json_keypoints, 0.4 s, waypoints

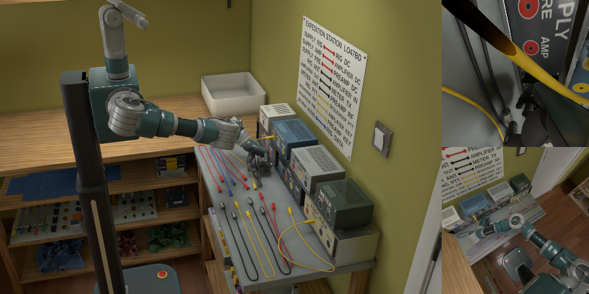R 565 8 21, -13 -71 -69, 99 -11 -8, 14, tips 18 26 106, 17 67 107, 7 44 74, -10 40 66, -22 39 59. Base. Camera 72 -1411 1031, 19 84 -51, 97 -23 -1
{"arm": {"points": [580.9, 92.7, 104.0, 548.1, 9.3, 22.3, 581.7, 5.7, 19.6], "thumb": [17.5, 26.3, 106.2], "index": [17.4, 66.7, 107.4], "middle": [6.7, 43.7, 73.7], "ring": [-9.8, 39.8, 66.0], "little": [-21.6, 39.2, 59.3]}, "base": [0.0, 0.0, 0.000]}

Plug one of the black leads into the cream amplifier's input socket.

{"arm": {"points": [583.3, 97.9, 89.2, 544.8, 8.4, 17.1, 578.3, 3.3, 13.5], "thumb": [17.6, 26.2, 106.2], "index": [17.4, 66.9, 107.4], "middle": [6.7, 43.7, 73.9], "ring": [-9.8, 39.8, 66.1], "little": [-21.5, 39.3, 59.3]}, "base": [0.1, 0.0, 0.000]}
